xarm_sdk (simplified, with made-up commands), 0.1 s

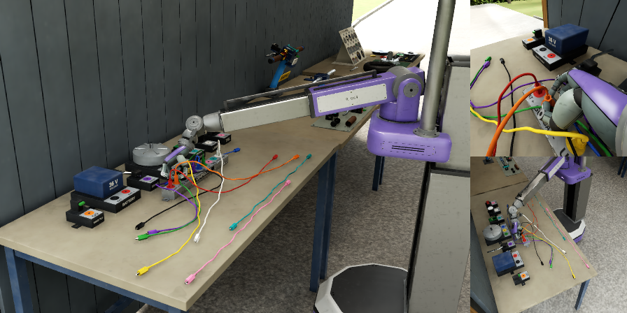R 799 411 41, -39 49 -78, 87 46 -15, 0, tips 21 35 105, 21 59 103, 7 33 74, -8 29 69, -17 30 61. Base. Camera 108 1967 805, 27 -89 -37, -96 -29 1
arm.set_servo_cartesian([799.2, 410.7, 41.4, -169.4, -37.6, 111.4])
arm.set_gripper_position(0)
arm.move_thumb(20.7, 35.0, 105.0)
arm.move_index(21.0, 58.7, 102.8)
arm.move_middle(6.9, 33.2, 73.9)
arm.move_ring(-8.1, 28.8, 69.0)
arm.move_little(-17.3, 30.4, 61.0)
base.move(0.0, 0.0, 0.0)

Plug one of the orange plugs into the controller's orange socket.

arm.set_servo_cartesian([800.0, 410.3, 41.0, -169.2, -37.8, 111.5])
arm.set_gripper_position(114)
arm.move_thumb(15.7, 24.0, 106.0)
arm.move_index(17.0, 70.7, 105.8)
arm.move_middle(6.9, 35.2, 82.9)
arm.move_ring(-8.6, 29.7, 73.9)
arm.move_little(-16.9, 31.5, 67.2)
base.move(0.1, 0.1, 0.0)
